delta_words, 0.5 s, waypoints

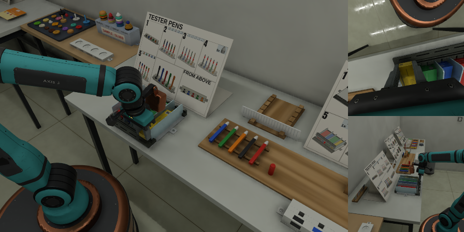R -142 690 655, 7 99 8, -76 0 65, 33. Base. Camera 734, -4 68 73, 100 5 0

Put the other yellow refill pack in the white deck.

R down 5 tipaway 0 close 10 B500500500
